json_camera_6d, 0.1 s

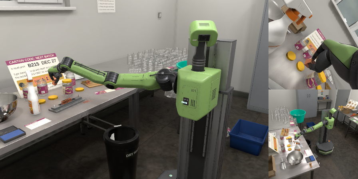R -528 -60 1497, -17 69 71, -84 -48 26, 5, tips 15 32 124, 16 59 126, 7 46 62, -10 43 56. Base. Camera 614, -1 -94 -33
{"arm": {"position": [-0.528, -0.060, 1.497], "rotation": [-0.518, 0.551, -0.654, -0.839, -0.476, 0.264], "gripper": 0.005, "thumb": [0.015, 0.032, 0.124], "index": [0.016, 0.059, 0.126], "middle": [0.007, 0.046, 0.062], "ring": [-0.010, 0.043, 0.056]}, "base": [0.000, 0.000, 0.000]}

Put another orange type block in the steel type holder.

{"arm": {"position": [-0.511, -0.019, 1.484], "rotation": [-0.520, 0.532, -0.668, -0.853, -0.361, 0.377], "gripper": 0.000, "thumb": [0.016, 0.046, 0.120], "index": [0.018, 0.046, 0.121], "middle": [0.007, 0.046, 0.062], "ring": [-0.010, 0.043, 0.056]}, "base": [0.000, 0.000, 0.000]}
